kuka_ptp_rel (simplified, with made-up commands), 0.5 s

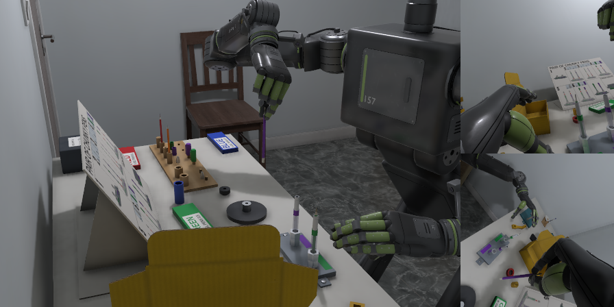R joints 83 51 -55 130 90 -74 -7, 378 -90 283, 34 1 -94, 14 99 6, 0, tips 15 38 125, 16 55 126, 7 44 67, -10 41 60, -20 40 55. L joints -14 13 23 127 83 -58 -26, 396 200 122, 42 -67 -61, -74 14 -66, 96, tips 15 12 123, 21 -106 124, 4 -106 125, -13 -107 122, -28 -104 102. Torso joints 393. Base. Camera 967 656 600, -51 -76 -40, -83 56 -1

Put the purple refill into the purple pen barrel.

R: PTP_REL {A1 0.06, A2 -17.31, A3 -5.69, A4 -6.89, A5 -5.43, A6 1.74, A7 -1.22}
L: PTP_REL {A1 0.00, A2 -0.01, A3 -0.03, A4 0.04, A5 -0.07, A6 0.01, A7 0.04}
